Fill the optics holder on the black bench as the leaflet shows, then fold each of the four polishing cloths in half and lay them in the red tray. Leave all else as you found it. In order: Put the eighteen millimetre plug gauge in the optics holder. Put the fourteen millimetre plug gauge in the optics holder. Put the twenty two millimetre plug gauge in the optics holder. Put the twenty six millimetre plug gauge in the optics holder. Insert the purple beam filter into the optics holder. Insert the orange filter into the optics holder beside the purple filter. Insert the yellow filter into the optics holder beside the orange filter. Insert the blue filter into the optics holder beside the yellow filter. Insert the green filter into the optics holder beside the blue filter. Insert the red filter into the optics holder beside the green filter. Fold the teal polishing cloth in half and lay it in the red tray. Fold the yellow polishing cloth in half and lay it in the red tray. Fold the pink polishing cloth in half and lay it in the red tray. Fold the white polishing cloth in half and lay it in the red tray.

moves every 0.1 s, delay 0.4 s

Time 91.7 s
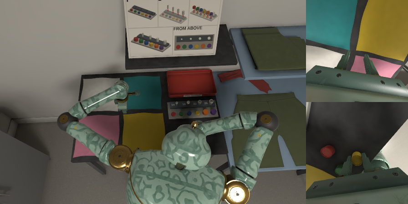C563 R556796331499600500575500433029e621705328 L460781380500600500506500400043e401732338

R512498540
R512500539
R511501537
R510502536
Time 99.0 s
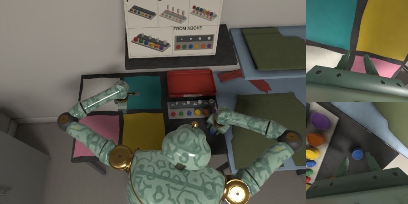C563 R589795350499600500575501434052e645714310 L460781380500600500506500400043e401732338

R500500500
hold
hold
hold
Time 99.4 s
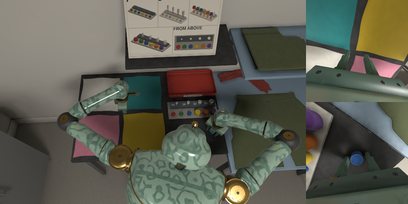C563 R589802350500600500575500434049e645718312 L460781380500600500506500400043e401732338

R500499499500500500497
hold
R500499499500500500497
R500500500
R500500500500500500497
hold
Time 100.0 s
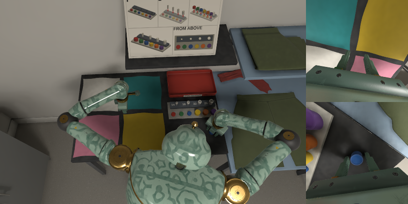C563 R589802350500600500575500434046e645718312 L460781380500600500506500400043e401732338

R500499499500500500497
hold
R500500500500500500497
R500500500
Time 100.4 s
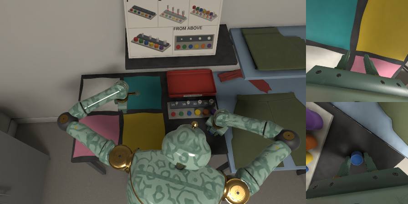C563 R589802350499600499575500434041e645718312 L460781380500600500506500400043e401732338

R500500499500500500497
R500499499
R500499499501500500497
hold
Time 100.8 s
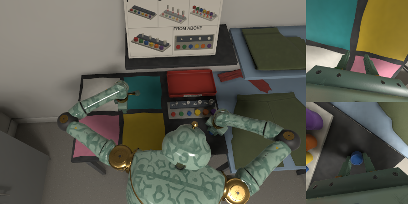C563 R589802350499600499575500434035e645718312 L460781380500600500506500400043e401732338

R500500500500500500500
hold
hold
hold
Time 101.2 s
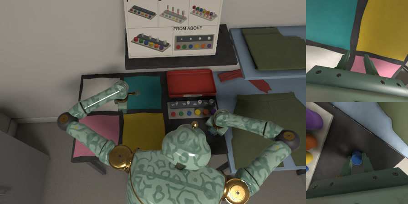C563 R589802349499600500575500434029e645718312 L460781380500600500506500400043e401732338

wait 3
R499492500
R498485501
R496479503
R493478506
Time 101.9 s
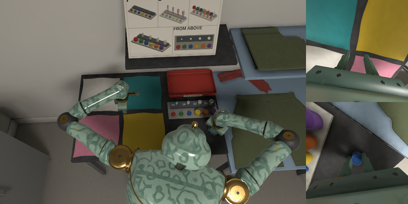C563 R589802350500600500575500434029e645718312 L460781380500600500506500400043e401732338

R486482513
R478488519
R471492525
R468494527
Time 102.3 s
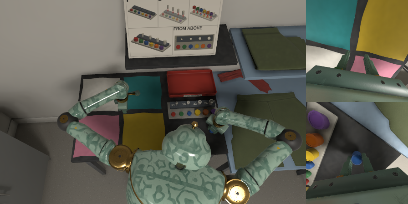C563 R588796351499600500575500434029e644715311 L460781380500600500506500400043e401732338

R469497527501500500500
R471499526
R472502525
R473503525
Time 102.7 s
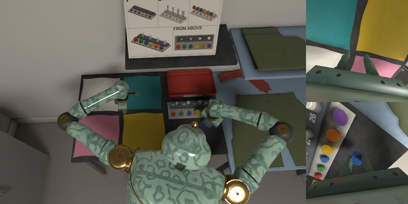C563 R578791359500600499575500434029e636711318 L460781380500600500506500400043e401732338

R475505523
R478505520
R483505514
R489503509
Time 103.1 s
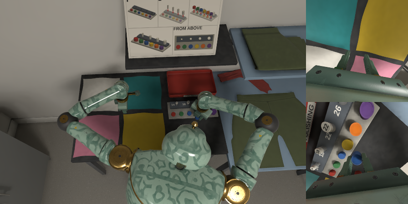C563 R566791370500600500575500433029e623711328 L460781380500600500506500400043e401731338

hold
R499500501
hold
hold
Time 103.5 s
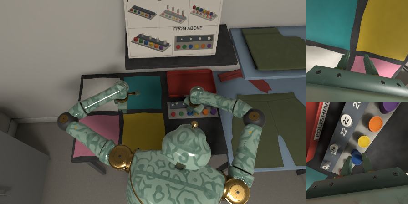C563 R558793378500600500575500434029e613715335 L460781380500600500506500400043e401732338

R500502500
R501504500
R501505499
R501504499
R500504499
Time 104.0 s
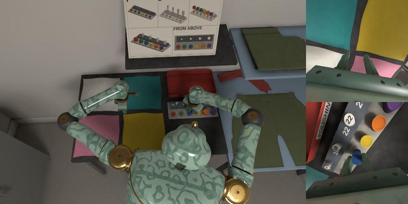C563 R557794378500600500575500434029e612715335 L460781380500600500506500400043e401732338

R500505500
R500505500
R500505500
hold
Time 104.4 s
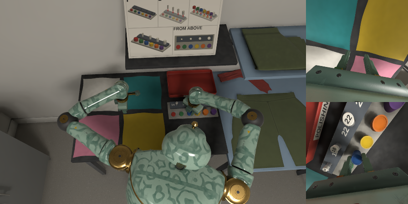C563 R557796378500600500575500434029e612717336 L460781380500600500506500400043e401732338

hold
hold
R500500499500500500500
R500500499500500500512
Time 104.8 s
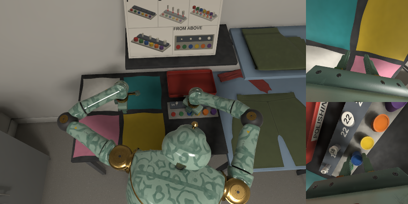C563 R557798378500600500575500433030e612718336 L460781380500600500506500400043e401731338

hold
hold
hold
R500498500
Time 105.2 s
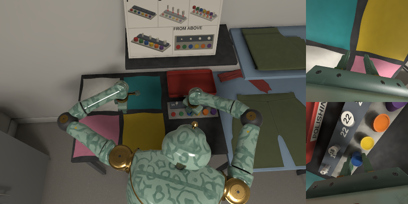C563 R557798378500600500575500433029e612718336 L460781380500600500506500400043e401732338

R500493500
R500488500
R500485499
R500485500
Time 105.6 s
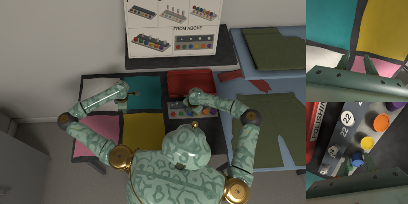C563 R557798378500600500575500434042e612718336 L460781380500600500506500400043e401732338

R500490500
hold
hold
R500499499500500500477
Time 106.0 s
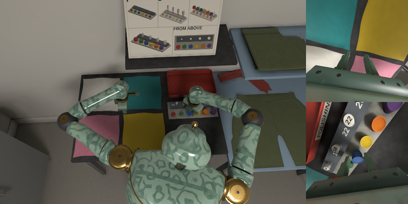C563 R557794378500600500575500434042e612716335 L460781380500600500506500400043e401732338

hold
hold
R500500500
hold
hold
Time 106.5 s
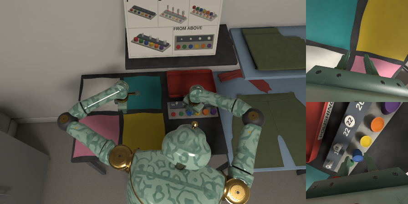C563 R557792379500600500575500434038e612714335 L460781380500600500506500400043e401732338

hold
R500502499
R500504499
R500506499
R500508500
R500509500
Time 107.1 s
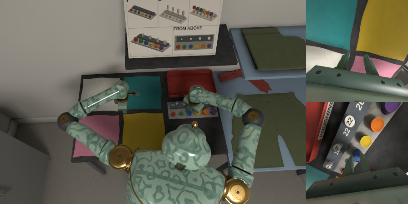C563 R557792379500600500575500433019e612714335 L460781380500600500506500400043e401732338

R500509499
R500509499
R500510499
R500513498
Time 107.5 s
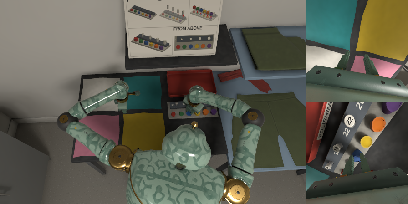C563 R557793379500600500575500433019e612715335 L460781380500600500506500400043e401731338

R500516498
R500517498
hold
hold
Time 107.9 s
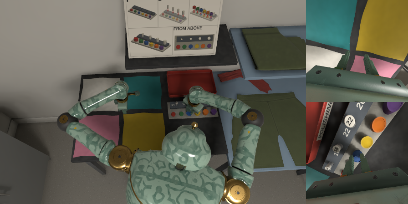C563 R557794379500600501575500433019e612716336 L460781379500600501506501400043e401731338

R499510498
R499502498498500501529
R499497498
R500495498
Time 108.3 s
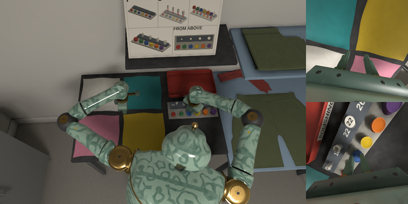C563 R558793379501600501575501434019e612716336 L460781379500600501506501400043e401731338

R500493499
hold
hold
R500499499
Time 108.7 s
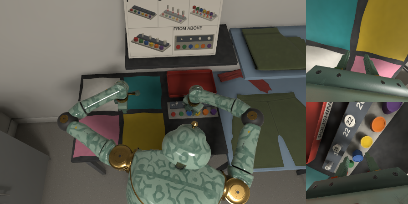C563 R557793379500600500575500434049e612715336 L460781380500600500506500400043e401732338

hold
hold
hold
R499500499502500498500
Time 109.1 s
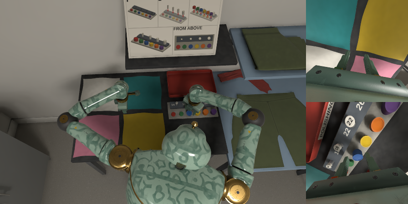C563 R557792379500600500575500434049e612715335 L460781380500600500506500400043e401732338

R498500497504500497500
R497500496507500494500
R497501496508500492500
R497501496509500491500
R498501497510500491500
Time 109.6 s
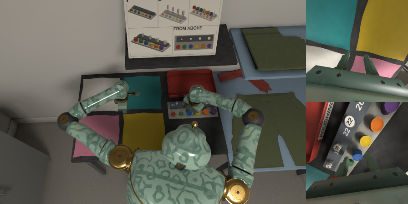C563 R557791378501600501575500434049e612714335 L460781380500600500506500400043e401732338

R499502499511500491500
R500503500510500491500
R501503501508500492500
R502505501506500494497
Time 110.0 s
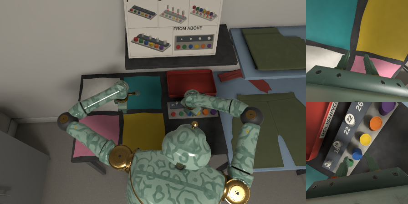C563 R556792377511599512575500434049e608710335 L460781380500600500506500400043e401731338

R502508502504500497500
R503510503
R503509502
R502506501
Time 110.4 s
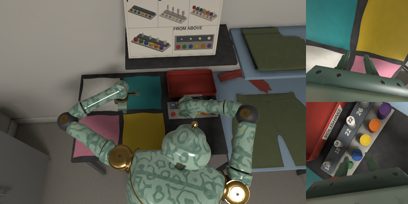C563 R556793377522595524575500434049e601706336 L460781380500600500506500400043e401732338

R501502501
hold
hold
R500500499
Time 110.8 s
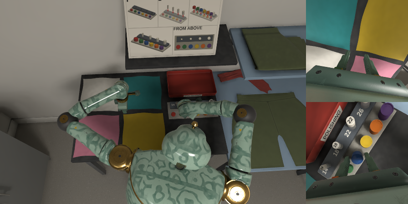C563 R557797378525592528575500434046e600708337 L460781380500600500506500400043e401732338

R500500499500500500497
hold
R500499500500500499497
hold
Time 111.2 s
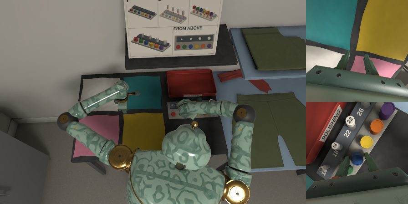C563 R557798379525592528575500433046e600708337 L460781380500600500506500400043e401732338

R500499499500500500497
hold
R500500499500500500497
R500500500
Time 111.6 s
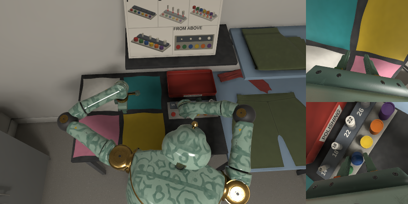C563 R557798378526592528575499434039e600708337 L460781380500600500506500400043e401732338

R500500500500500500497
hold
R500499500500500500497
hold
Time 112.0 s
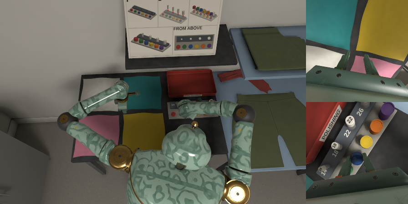C563 R557798378526592528575499434034e600708337 L460781380500600500506500400043e401732338

R500499500500500500497
hold
R500499500501500500497
R500500500501500500497
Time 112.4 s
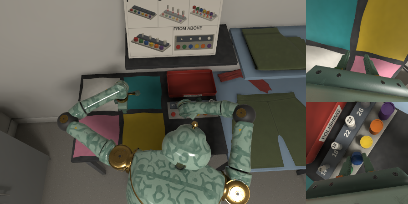C563 R557798378526592528575499434032e600708337 L460781380500600500506500400043e401732338

R500500499500500500497
R500500499500500500497
hold
R500500499500500500497
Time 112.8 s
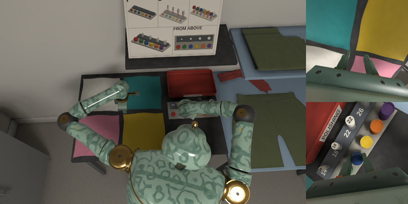C563 R557798378526592528575500433032e600708337 L460781380500600500506500400043e401732338

hold
R500500499499500501497
R500499499497500503500
R499499499495500504497
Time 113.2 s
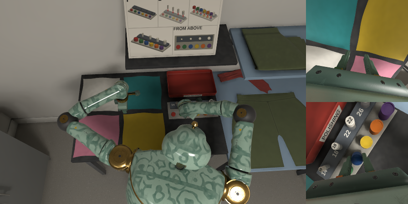C563 R557798378526592528575500433032e600708337 L460781380500600500506500400043e401732338

R499498499494500505500
R499498499494500506497
R500497499494500507500
R499497499494500507500
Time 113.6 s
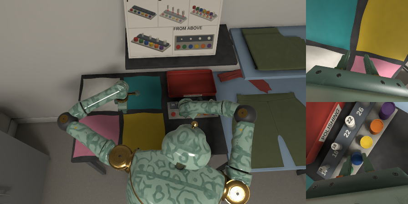C563 R557797379523594525575500433031e601709337 L460781380500600500506500400043e401732338

R499496499494500506500
R499496499494500506497
R499495499494500506500
R500495499494500506500
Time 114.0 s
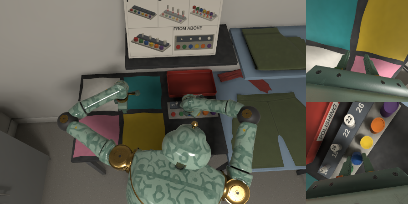C563 R557797379515598516575500433031e605711336 L460781380500600500506500400043e401732338

R500494499494500505500
R500492500495500504500
R500492500497500503500
R501492500499500502500
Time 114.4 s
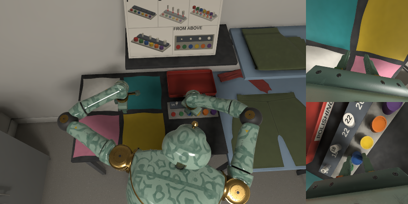C563 R557797379507600507575500433031e609714336 L460781380500600500506500400043e401732338

R501493500500500501497
hold
R500496500500500500497
hold
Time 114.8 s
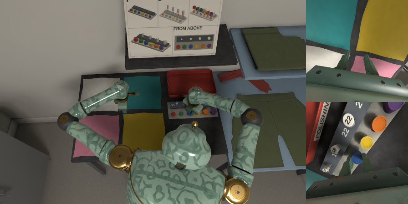C563 R557795379501600500575500433031e611716336 L460781380500600500506500400043e401732338

hold
hold
hold
R500501499
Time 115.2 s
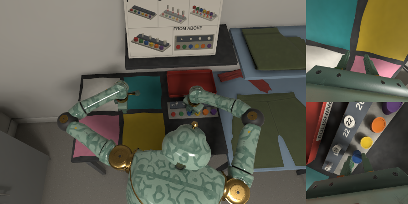C563 R558794379500600500574500433028e612715335 L460781380500600500506500400043e401731338

R500503499
R500504499
R500504499
R500505499
R500506499
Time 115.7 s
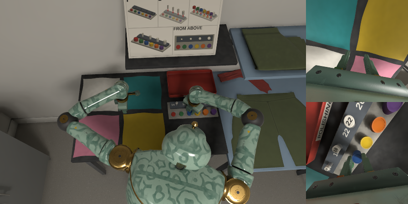C563 R558794379500600500574500433028e611716336 L460781380500600500506500400043e401732338

R501507499
R501508499500500500507
R501508499
R501507499
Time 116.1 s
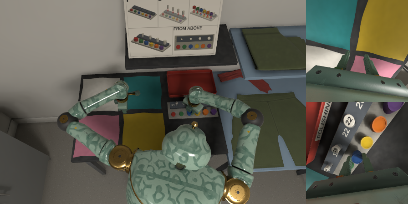C563 R557795379500600500574500433031e611716336 L460781380500600500506500400043e401731338

R501507499
hold
hold
hold
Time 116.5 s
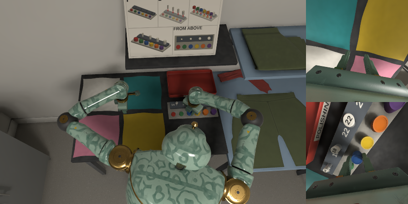C563 R557796379500600501574500433032e611717336 L460781380500600500506500400043e401732338

hold
R500502499500500500506
hold
hold
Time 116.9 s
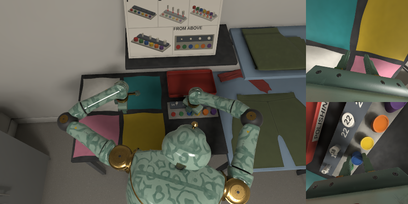C563 R557797379500600500574500433031e611717336 L460781380500600500506500400043e401732338

R500502500500499500505
hold
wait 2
R501503500
R501505500
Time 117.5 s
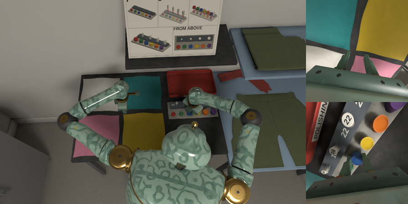C563 R558797379501600500575500433031e611717336 L460781380500600500506500400043e401732338

R501506500
R501507500
R501508500
R501509500
hold
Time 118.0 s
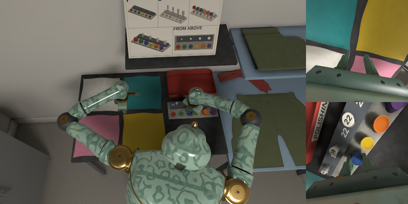C563 R558798379500600500575500434031e611718336 L460781380500600500506500400043e401731338

hold
hold
hold
R501502500500500500511
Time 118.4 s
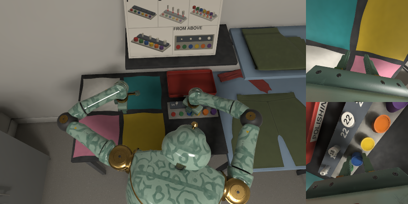C563 R558799379500600500575500434031e611718336 L460781379500600500506500400043e401731338

R500499500
R500493500
R500486499
R500484499
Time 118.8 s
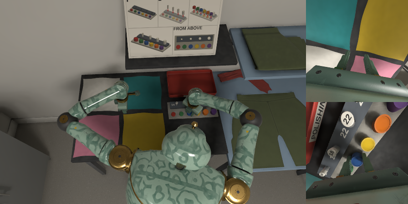C563 R558799379501600500575499434031e611719336 L460781380500600500506500400043e401732338

R500486499
R500491499
hold
hold
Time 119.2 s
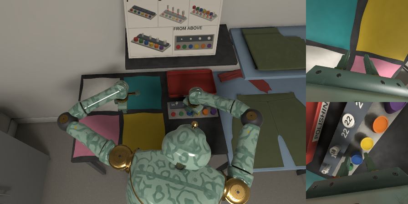C563 R558796379500600500575500434042e612717336 L460781380500600500506500400043e401732338

hold
hold
R500500500500500500477
hold
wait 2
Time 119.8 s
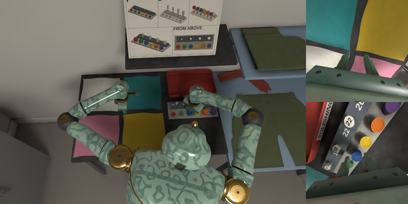C563 R558793379500600500575500434042e612715335 L460781380500600500506500400043e401732338

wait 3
R500502499
R500504499
R500505499
R499506499
R499508499
